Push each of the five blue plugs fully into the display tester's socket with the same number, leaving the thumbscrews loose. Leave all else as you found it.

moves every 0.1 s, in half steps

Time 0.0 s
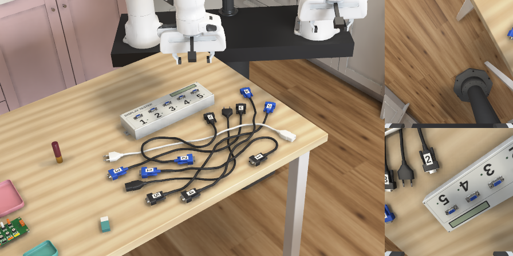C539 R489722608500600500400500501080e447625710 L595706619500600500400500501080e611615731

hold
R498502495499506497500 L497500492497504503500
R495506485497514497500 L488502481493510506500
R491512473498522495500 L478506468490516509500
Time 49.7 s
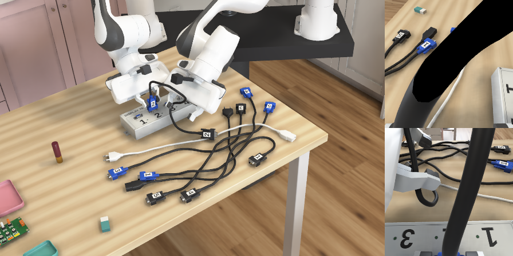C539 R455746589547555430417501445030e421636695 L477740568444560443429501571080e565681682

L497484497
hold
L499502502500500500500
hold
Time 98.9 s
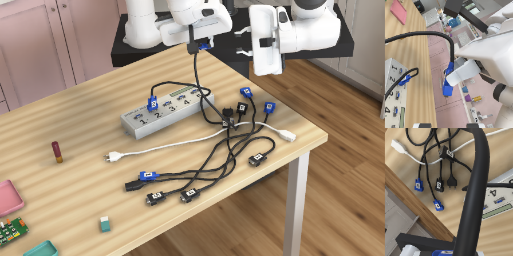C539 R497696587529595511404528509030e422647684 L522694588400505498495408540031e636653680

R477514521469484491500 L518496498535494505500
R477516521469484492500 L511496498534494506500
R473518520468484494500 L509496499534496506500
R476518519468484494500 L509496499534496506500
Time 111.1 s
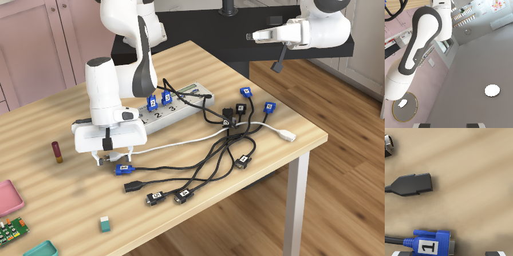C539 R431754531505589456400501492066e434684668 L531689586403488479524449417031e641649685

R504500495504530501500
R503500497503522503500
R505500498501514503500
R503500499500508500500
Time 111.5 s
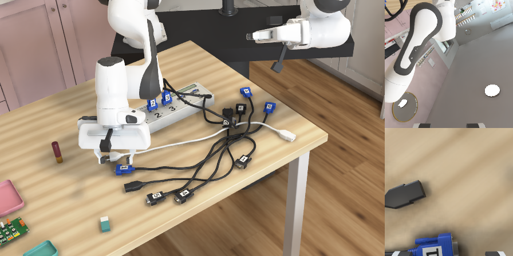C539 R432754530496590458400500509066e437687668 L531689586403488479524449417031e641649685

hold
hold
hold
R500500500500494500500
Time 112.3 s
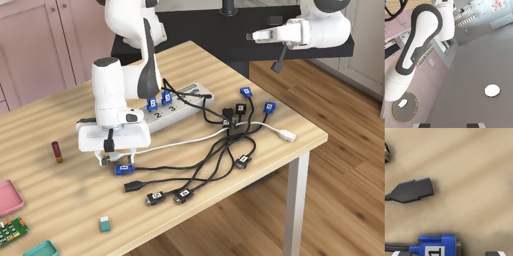C539 R433754530503590456400501494066e436686668 L531689586403488479524449417031e641649685

R508502501496466499500
R506502502496466499500
R507502503496466499500
R508504501496466499500
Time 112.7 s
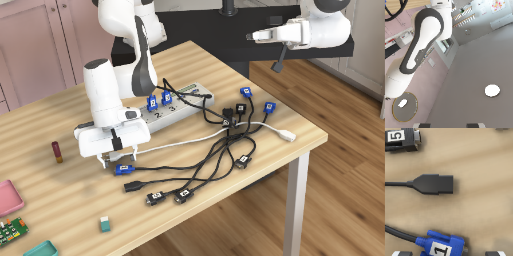C539 R435755531514589456405500470066e432686668 L531689586403488479524449417031e641649685

R508506501496466499500
R508508501496466499500
R508510501497468497500
R504518501497476497500
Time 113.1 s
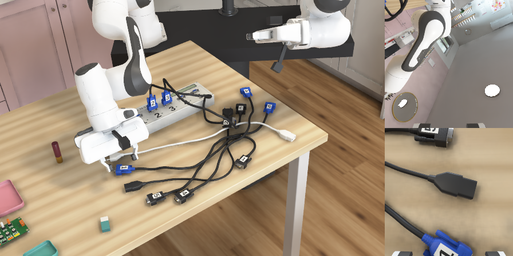C539 R437757531527587459417500444066e428690668 L531689586403488479524449417031e641649685

R501528503498484499500
R502528501498492499500
R503524499
R500514500
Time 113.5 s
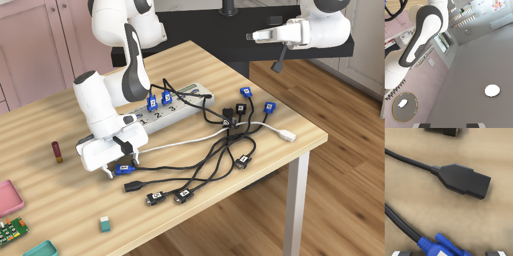C539 R437762531530587460420500439066e428696668 L531689586403488479524449417031e641649685

hold
hold
R502502501500500500460
R502502501500500500460
R500502500500500500460
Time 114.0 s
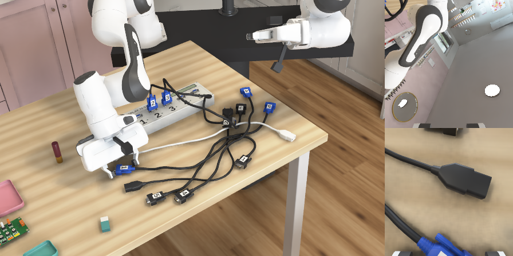C539 R437762531530587460420500439065e428696668 L531689586403488479524449417031e641649685

hold
hold
R500502500500500500460
R498498499500500500490
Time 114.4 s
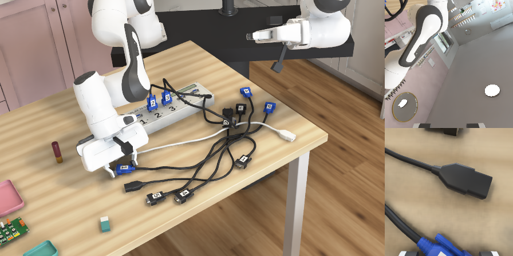C539 R437762531530587460421500439054e428696668 L531689586403488479524449417031e641649685

R493480502499498504490
R488456504496492505490
R491428507490484509500
R497422514488478515500
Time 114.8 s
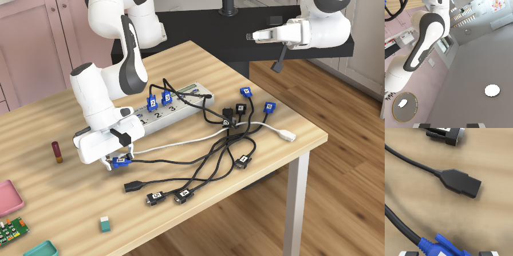C539 R435756532530586459423496436054e426685668 L531689586403488479524449417031e641649685

R510422514487476518500
R514428514486474520500
R518438515487474518500
R518440513485474518500
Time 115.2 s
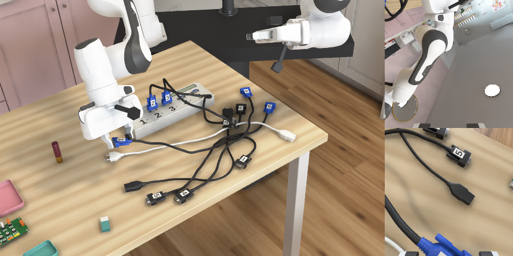C539 R437740535525586455439478424054e425668673 L531689586403488480524449417031e641649685

R523444513485474518500e510450519
R525446514487474517500 L500500500
R525446512487474518500
R523448513485474518500
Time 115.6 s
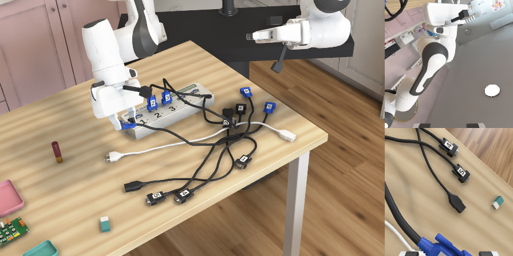C539 R443725538523583449463459417054e427657677 L531689586403488480524449417031e641649685

R527450512485474516500
R527450512487474517500
R529452513487472518500
R529454513485474518500
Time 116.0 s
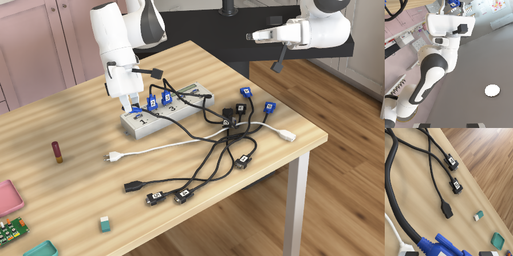C539 R449714541522580444488445417054e427649682 L531689586403488480524449417031e641649685

R527454512485474516500
R530456511485474518500
R530456511485474518500
R534456513487474518500
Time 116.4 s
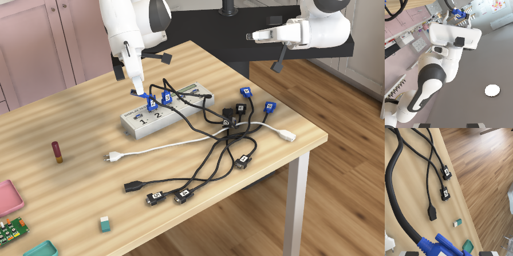C539 R456704544523576439513436425054e428644686 L531689586403488480524449417031e641649685

R531456514487474518500
R534458513485474516500 L500500500502500501500
R534458513485474516500 L495496490508502501500
R534460513485472518500 L490492481516502504500
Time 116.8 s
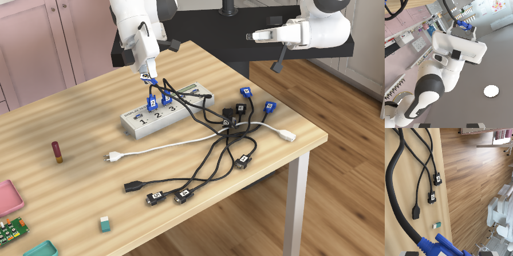C539 R463695547525572436536431437054e428640690 L530689586403488480523452416031e640649685

R536460512485472518500 L483488470523504507500
R536462512487474518500 L482486463529504509500
R538462512487474518500 L478484457533504508500
R540462513485474518500 L475482459533504508504
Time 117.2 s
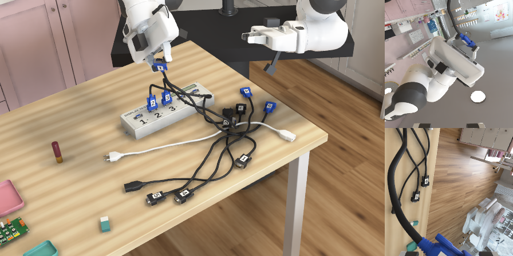C539 R472686550529568433558432456054e428637692 L526685578403487481522472406031e635652681

R540466513485474518500 L471482457533504508500
R541468511485474516500 L471482457533504508500
R546466513485474518500 L469480456533504510500
R549470512485474518500 L464480454533504510500
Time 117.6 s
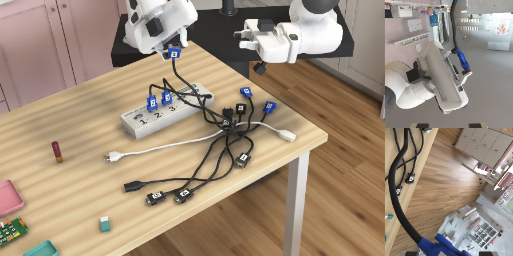C539 R481678552534564431574437477054e428635694 L520681568403486482519499402035e626657676

R555478512485474518500 L457480454533504508500
R555486512487476517500 L450478456529504507500
R554498510491482512500 L453484467521502506500
R544508504495490507500 L461490479511500504500
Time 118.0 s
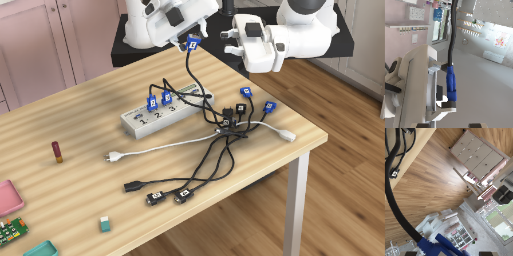C539 R493675555538562431584446497054e430636693 L510677559403485483514522403035e612664671

R525508501 L478492490503498503500
hold
hold
R500502500
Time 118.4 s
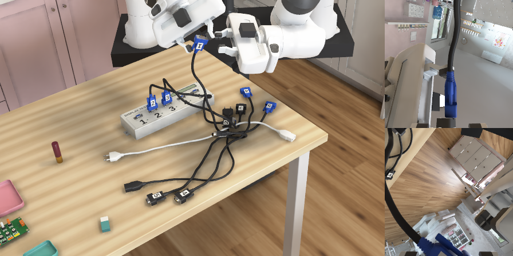C539 R496676555538562431585447499054e431636692 L507676558403484482514524404035e609666670

L500502500
hold
hold
hold
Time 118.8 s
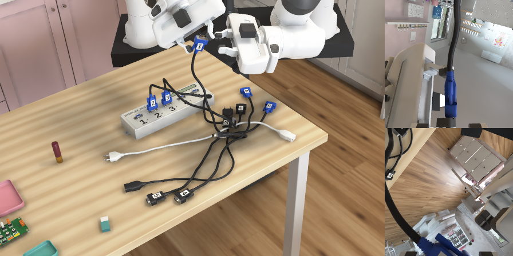C539 R496676555538562431584447499054e431636692 L507676558403484481514523404035e609666670

hold
hold
L485498494502500501500
L469496491
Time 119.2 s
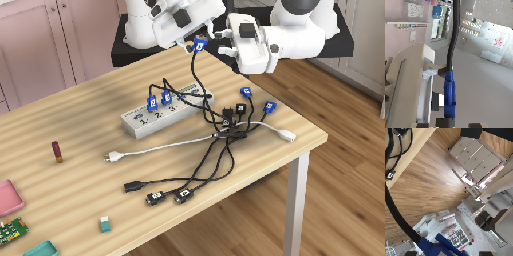C539 R496676555538562431585447499054e431636692 L506676557403484481514524404035e608667670

L458494493
L460492492
L466494494
L475498497
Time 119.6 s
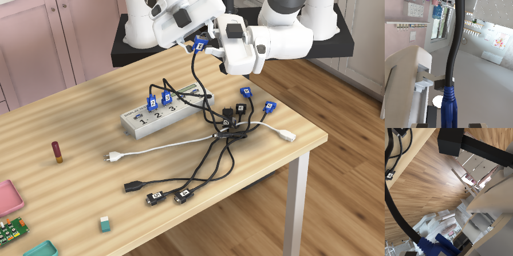C539 R496676555538562431584447499054e432636692 L497675556403484482514524404035e599672670

L491498496
R502500501 L496500499
hold
L499498502500500500464
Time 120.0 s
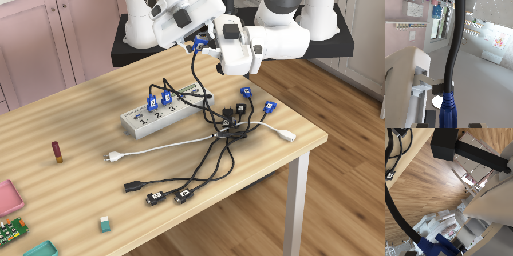C539 R497676555538562431584446499054e432636692 L496674555403484481514524404035e597673670

R498500499
L500500500
hold
hold
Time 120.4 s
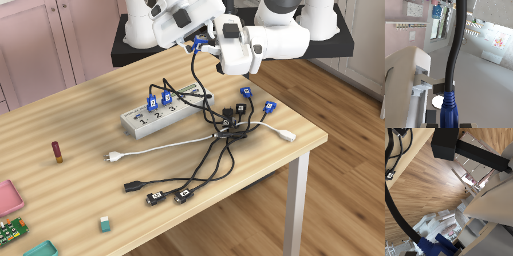C539 R496676555538562431584447499054e431636692 L496674555403484481514524404019e597673670

hold
R500500500498500499512
hold
hold
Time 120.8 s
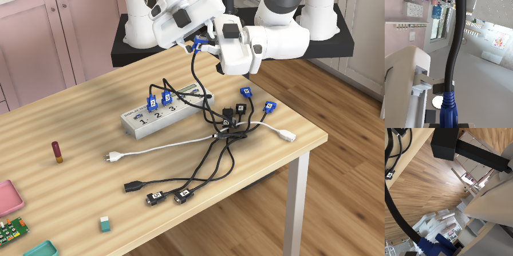C539 R496676555538561431584446499054e431636692 L496674555403484481514524404015e597673670

hold
R501498503502500501500
R498490516504502501500
R497480531504506500500
